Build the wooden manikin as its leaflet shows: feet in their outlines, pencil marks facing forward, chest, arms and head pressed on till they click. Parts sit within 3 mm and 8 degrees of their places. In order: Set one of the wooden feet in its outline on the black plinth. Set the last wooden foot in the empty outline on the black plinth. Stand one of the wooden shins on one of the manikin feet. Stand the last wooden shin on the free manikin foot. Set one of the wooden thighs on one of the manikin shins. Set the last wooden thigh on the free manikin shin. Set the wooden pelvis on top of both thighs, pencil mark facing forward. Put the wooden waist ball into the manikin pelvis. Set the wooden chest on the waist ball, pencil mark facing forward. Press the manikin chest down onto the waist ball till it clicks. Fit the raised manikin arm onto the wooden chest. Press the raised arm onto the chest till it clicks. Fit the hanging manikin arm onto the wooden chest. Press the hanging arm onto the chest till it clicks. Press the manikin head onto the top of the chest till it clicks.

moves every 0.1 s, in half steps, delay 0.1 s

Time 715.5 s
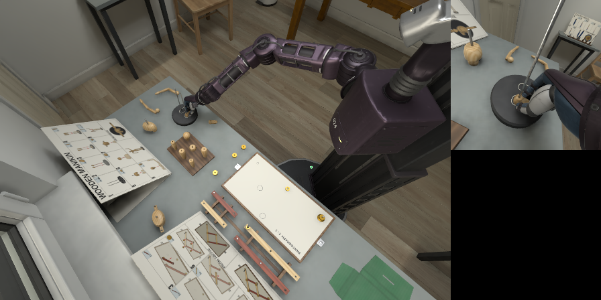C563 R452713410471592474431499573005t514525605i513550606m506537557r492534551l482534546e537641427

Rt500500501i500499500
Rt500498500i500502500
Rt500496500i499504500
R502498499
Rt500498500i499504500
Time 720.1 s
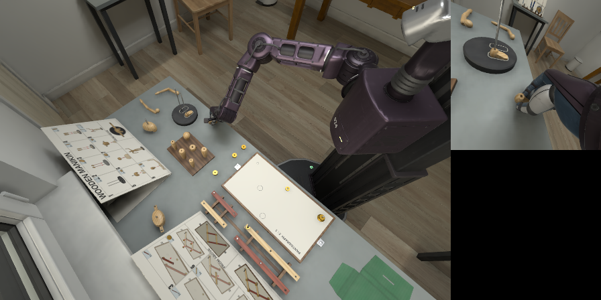C563 R481718401477597495478500598005t513527605i513553606m505537562r492534556l483533550e531634420

Rt500508497i501492497m500500497r500500498l500500498
Rr500500497
Rt500509498i501492498l500500498
R502500499m500500497r500500497l500500498
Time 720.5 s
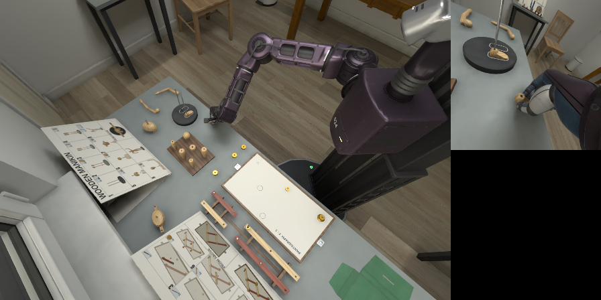C563 R481718401477597495478500598004t513527604i513552605m505537560r492533554l482533549e531634420

hold
Rm500500497r500500498l500500498
Rm500500497r500500498
R500488500
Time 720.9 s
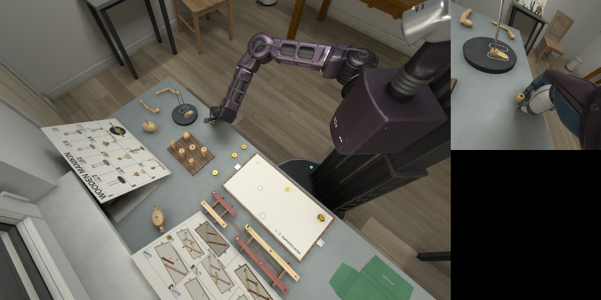C563 R481718401477597495478500598004t513528605i513552605m505537557r492533551l482533546e531634420

R498466501500496500500m500500498r499501498l500501498
R494436502500490500500e506454521
R488412504501482502500e510436528
R484398505501476502500
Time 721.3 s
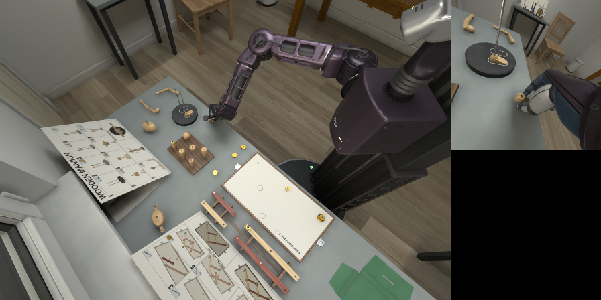C563 R480710401477597494474500596004t512528605i513552605m505537554r491534549l482534544e532627423

R481390508500472500500r500501499
R479386509500472500500
R479386509500472500500e533436535
R476388509500470500500e532442530
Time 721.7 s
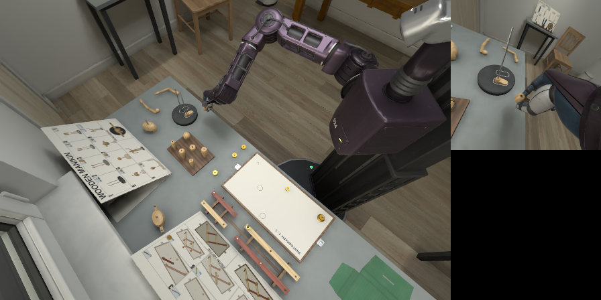C563 R476691403478597490458500591004t512528605i513552605m505537554r491535548l482534544e537618430

R469392512500468500500e530450524
R451410522500468500500e524464517
R427440531500468500500
R411468536500470500500
